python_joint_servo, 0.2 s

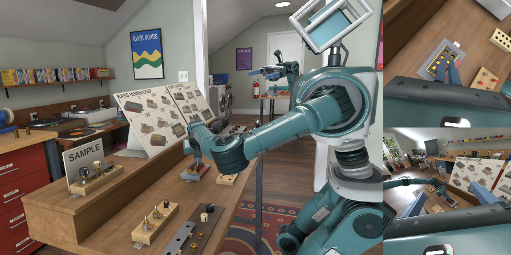R joints 14 50 45 144 -72 74 -3, 314 -231 414, 64 75 -13, 76 -63 13, 110. L joints 65 37 -75 95 -102 54 -12, 529 49 73, 26 -55 -79, -90 -43 0, 8. Torso joints 387. Base. Camera 127 990 458, 40 -89 -23, -92 -40 -5
right.servo_j([0.247, 0.868, 0.789, 2.511, -1.258, 1.300, -0.053])
right.gripper.move(0.110)
left.servo_j([1.134, 0.642, -1.301, 1.654, -1.788, 0.951, -0.203])
left.gripper.move(0.008)
torso.move(0.387)
base.move(0.000, 0.000, 0.000)

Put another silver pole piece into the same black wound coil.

left.servo_j([1.129, 0.641, -1.303, 1.651, -1.791, 0.946, -0.205])
left.gripper.move(0.000)
